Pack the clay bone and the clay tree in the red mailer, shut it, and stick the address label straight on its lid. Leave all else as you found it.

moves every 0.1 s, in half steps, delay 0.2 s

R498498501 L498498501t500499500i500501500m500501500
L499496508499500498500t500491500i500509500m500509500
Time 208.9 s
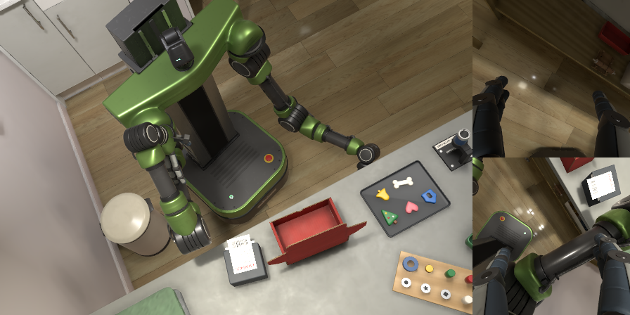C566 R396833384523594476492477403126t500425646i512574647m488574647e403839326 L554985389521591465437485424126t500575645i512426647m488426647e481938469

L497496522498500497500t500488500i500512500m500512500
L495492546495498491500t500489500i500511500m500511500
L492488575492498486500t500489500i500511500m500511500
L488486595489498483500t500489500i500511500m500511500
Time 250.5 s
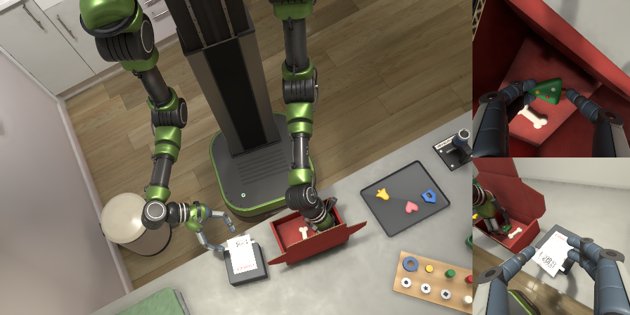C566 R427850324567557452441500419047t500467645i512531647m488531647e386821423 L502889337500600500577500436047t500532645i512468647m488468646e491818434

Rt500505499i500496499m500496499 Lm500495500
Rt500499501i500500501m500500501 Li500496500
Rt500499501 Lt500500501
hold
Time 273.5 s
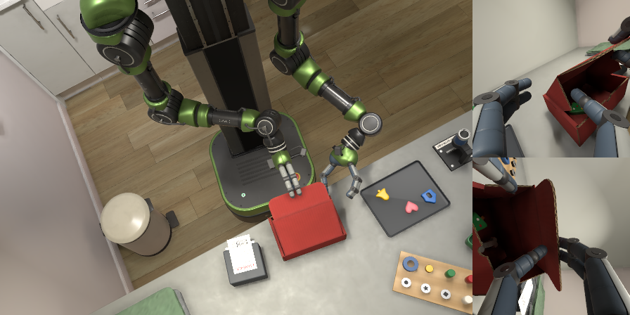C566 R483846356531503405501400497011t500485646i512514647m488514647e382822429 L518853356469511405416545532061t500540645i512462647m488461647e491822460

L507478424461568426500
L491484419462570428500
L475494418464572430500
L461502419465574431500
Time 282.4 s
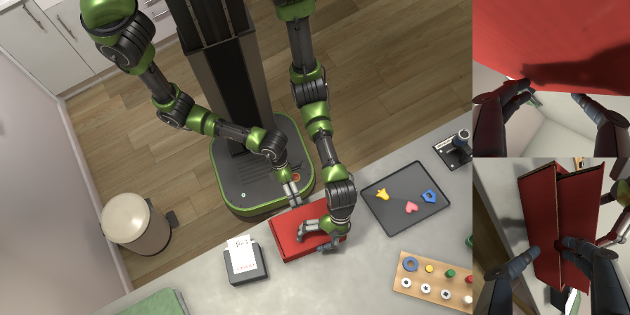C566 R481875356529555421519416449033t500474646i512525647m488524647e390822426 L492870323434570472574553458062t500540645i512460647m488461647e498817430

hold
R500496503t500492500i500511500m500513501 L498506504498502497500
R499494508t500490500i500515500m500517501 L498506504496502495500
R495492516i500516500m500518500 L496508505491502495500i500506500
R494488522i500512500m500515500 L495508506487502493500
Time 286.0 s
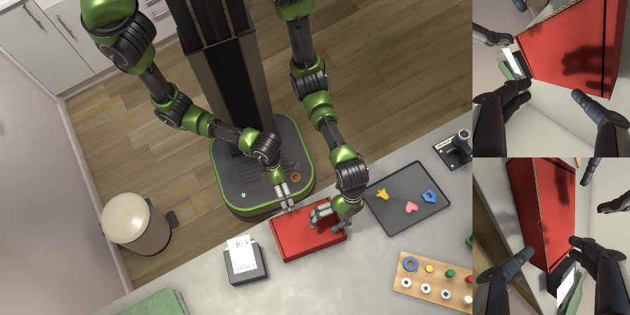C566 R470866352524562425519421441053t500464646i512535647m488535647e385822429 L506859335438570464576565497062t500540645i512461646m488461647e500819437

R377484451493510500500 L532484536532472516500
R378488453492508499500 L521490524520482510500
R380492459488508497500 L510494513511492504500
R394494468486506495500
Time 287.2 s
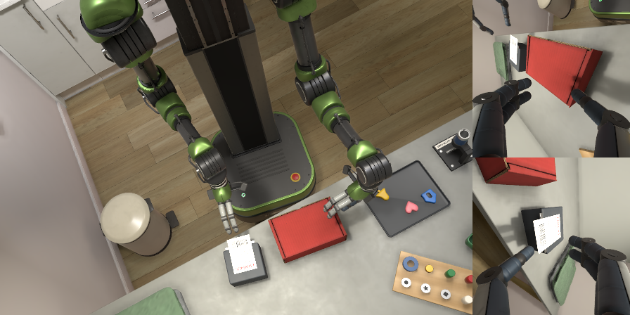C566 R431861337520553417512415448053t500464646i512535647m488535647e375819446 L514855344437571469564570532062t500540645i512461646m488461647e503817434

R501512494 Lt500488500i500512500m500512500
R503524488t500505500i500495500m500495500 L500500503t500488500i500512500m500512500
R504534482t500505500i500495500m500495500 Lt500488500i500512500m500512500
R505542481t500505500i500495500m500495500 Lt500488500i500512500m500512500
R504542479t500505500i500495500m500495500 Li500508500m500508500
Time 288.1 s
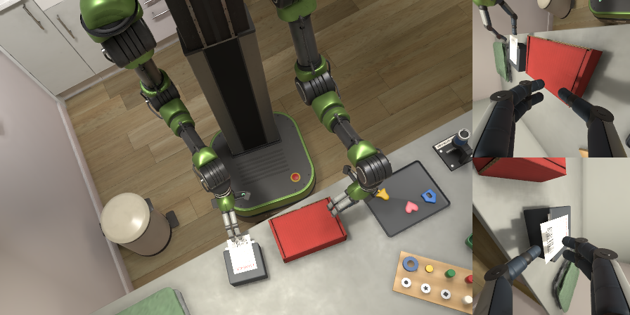C566 R432871331520553417512415449030t500476646i512524647m488524647e378820441 L514855344437571469564570532021t500519645i512482646m488481646e503817434

R504506482t500505500i500495500m500495500 Lt500501500i500501500m500501500
R502504486t500505500i500495500m500495500 Lt500497499i500503499m500504499
R501500494t500505500i500495500m500495500 Lt500500501i500500501m500501501
Rt500505500i500495500m500495500 Lt500497500i500501500m500502500
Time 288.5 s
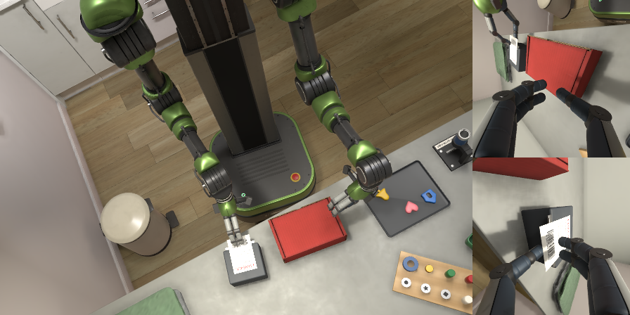C566 R433872327520553417512415449018t500482646i512518647m488518647e380821438 L514855344437571469564570532015t500517645i512485646m488485646e503817434

R500496503t500505500i500494500m500495500 Lt500494498i500505499m500504499
R499494506t500505500i500494500m500495500 Lt500501500i500500501m500499500
R499494506t500505500i500494500m500495500 Li500499500
R499494506t500505500i500494500m500495500 Li500498501
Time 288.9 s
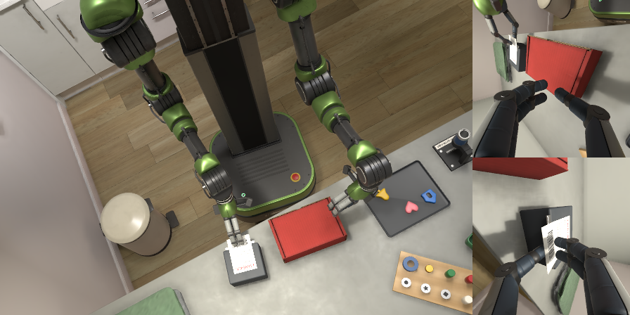C566 R433872327520553417512415449006t500488646i512512647m488512647e380821438 L514855344437571469564570532008t500513644i512487646m488487646e503817434

R498496504t500505500i500494500m500495500 Li500499500
Rt500502500i500498500m500497500
Rt500504498i500496498m500497499
Rt500508495i500493496m500495497
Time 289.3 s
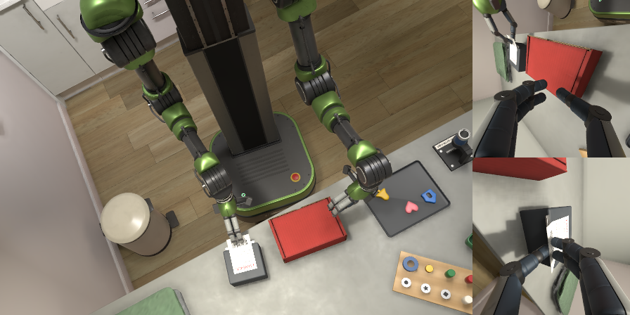C566 R433871328520553417512415449000t500492646i512508648m488508647e380821439 L514855344437571469564570532014t500516645i512485647m488485646e503817434

Rt500511494i500491495m500493496
Rt500509495m500493496
R498498504t500509496i500490496m500492497
hold
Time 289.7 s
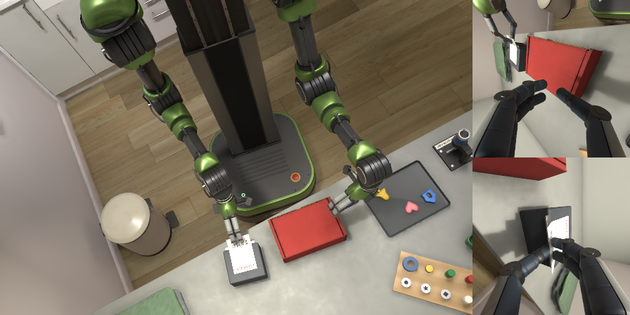C566 R433871327520553417512415449000t500494645i512507647m488507646e380821439 L514855344437571469564570532014t500516645i512485647m488485646e503817434

hold
R498494504
R498490504
R498478504
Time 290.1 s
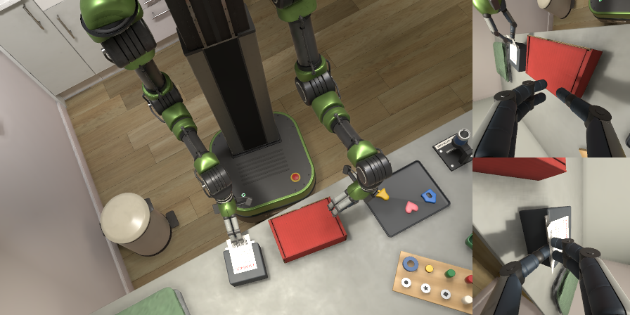C566 R433871327520553417512415449000t500494645i512507647m488507646e380821439 L514855344437571469564570532014t500516645i512485647m488485646e503817434

R498466504
R498450504
R500440503
R500430500
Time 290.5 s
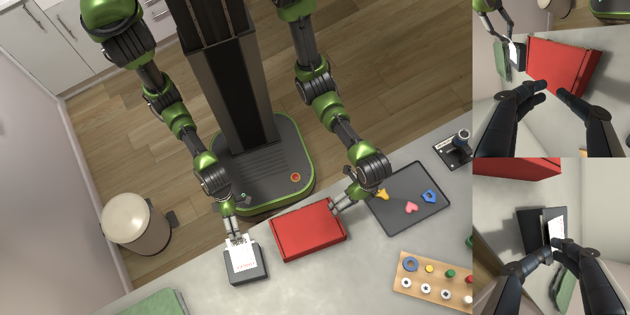C566 R433866328520553417512415448000t500494645i512506647m488507647e380821439 L514855344437571469564570532014t500516645i512485647m488485646e503817434

R503424500
R508426501499492498500
R518434504498482497500
R534452504496464495500
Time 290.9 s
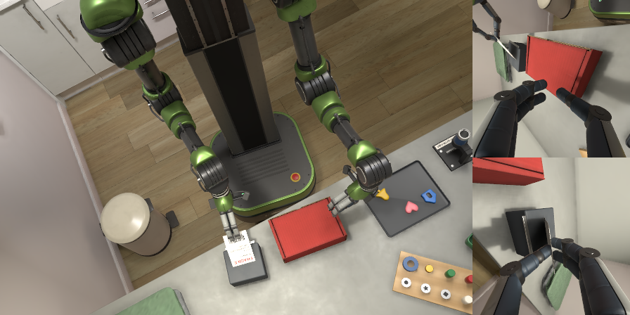C566 R433854328521553418513415449000t500494645i512506647m488507647e380821438 L514855344437571469564570532014t500516645i512485647m488485646e503817434

R548468503494448495500
R561484504495436494500
R568494506494430492500
R572500505495426491500m500491496
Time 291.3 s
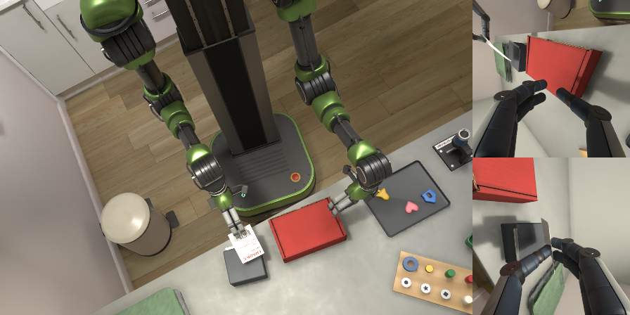C566 R441848328543550425523413455000t500494645i512506647m488507647e381821437 L514855344437571469564570532014t500516645i512485647m488485646e503817434

R574502504494424489500
R574504504494424489500
R575506506494424489500
R575506506494424489500
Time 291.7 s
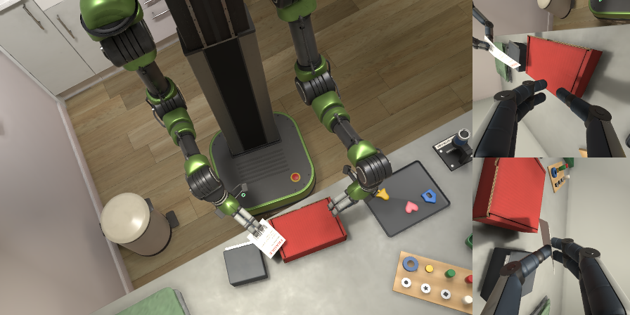C566 R455848330574545450535411471000t500494645i512506647m488507647e385822431 L514855344437571469564570532014t500516645i512485647m488485646e503817434

R575508506496424488500
R575508506495424486500
R572508505495426486500
R570508506493428488500
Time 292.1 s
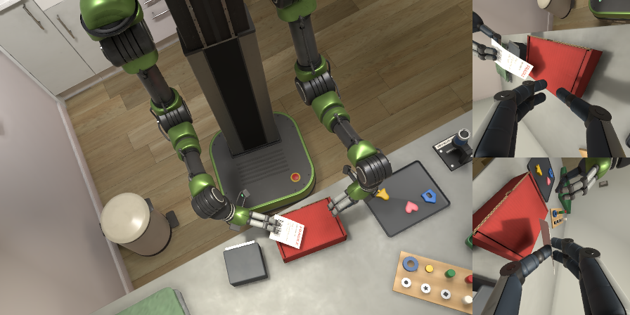C566 R468850331591538486537408490000t500494645i512506647m488507647e391821417 L514855344437571469564570532014t500516645i512485647m488485646e503817434

R565508506494434489500
R552506505497448492500
R538502504498462494500
R521500504498478497500
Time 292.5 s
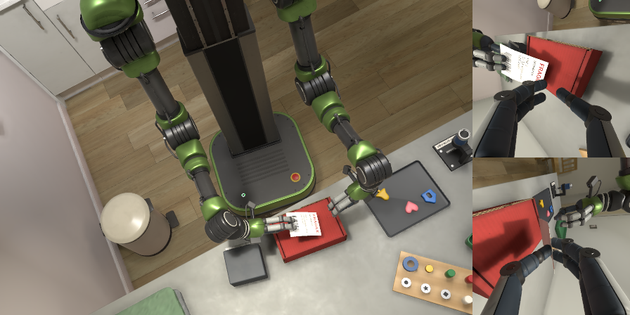C566 R480851332592532521531405506000t500494645i512506647m488507647e398817401 L514855344437571469564570532014t500516645i512485647m488485646e503817434

hold
hold
hold
hold
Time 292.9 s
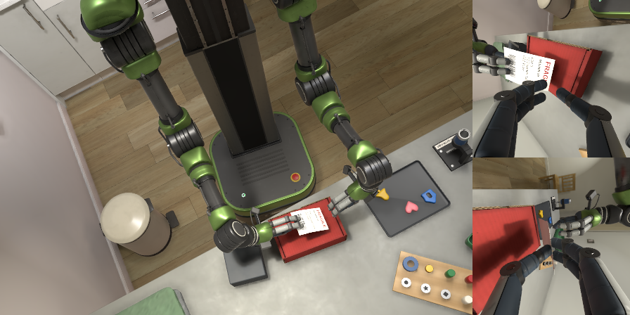C566 R483851333590531530529405510000t500494645i512506647m488507647e401815397 L514855344437571469564570532014t500516645i512485647m488485646e503818434

hold
R498506501
R498516501
R497530502500500503500
R494542502499500506500
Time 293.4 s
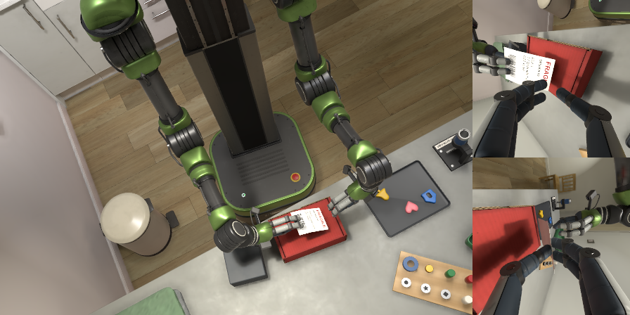C566 R483852333590531530529405510000t500494645i512506647m488507647e401815397 L514855344437571469564570532014t500516645i512485647m488485646e503817434

R490546500496500511500
R486544498493500518500
R485538497491500525500t500508497m500490495
R485534497491500527500
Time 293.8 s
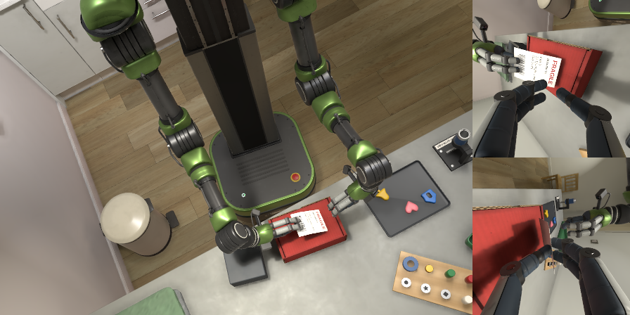C566 R482859333589535530533406511000t500494645i512506647m488507647e401815396 L514855344437571469564570532014t500516645i512485647m488485646e503817434

R489532499490500530500
R492528499491500527500
R494522499493500523500
R496514501495500516500
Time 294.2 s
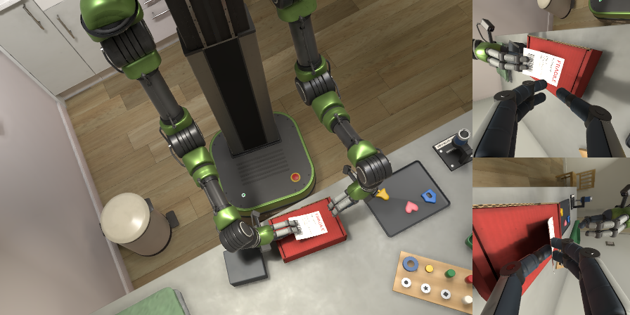C566 R479866332582550528547413516000t500494645i512506647m488507646e403815396 L514855344437571469564570532014t500516645i512485647m488485646e503817434

R496506501496500511500
hold
R498500501
hold
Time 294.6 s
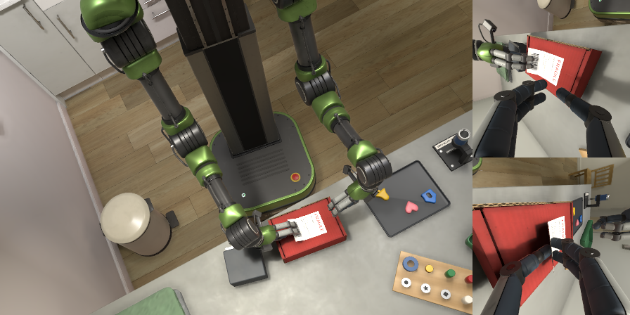C566 R479868332577558526555419519000t500494645i512506647m488507646e404814396 L514855344437571469564570532014t500516645i512485647m488485646e503817434

hold
hold
L489502499
L475508494
